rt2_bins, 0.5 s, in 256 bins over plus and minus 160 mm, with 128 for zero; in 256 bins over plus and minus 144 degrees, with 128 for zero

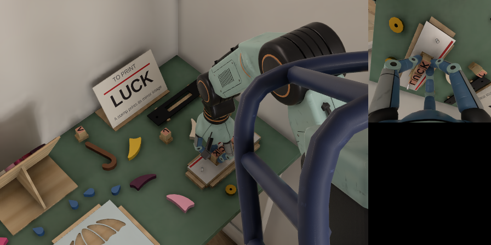R 451 -92 49, -1 1 -100, 100 6 -1, 12, tips 0 -26 147, 6 4 146, -6 4 146. Camera -45 441 1152, 45 -39 -80, -65 -76 1

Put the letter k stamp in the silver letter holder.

0 128 128 125 128 128 128 240 128 105 133 139 138 134 118 138 134
